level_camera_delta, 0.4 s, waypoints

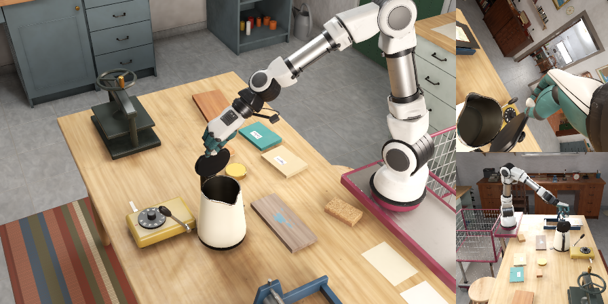R -46 904 1120, -39 91 11, -65 -19 -74, 8, tips 15 31 125, 15 65 126, 7 44 66, -10 42 59. Camera 1239, 0 63 78, 100 0 0

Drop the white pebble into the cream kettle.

R525550486495511500492t500509497i501491497m500500498r500501497
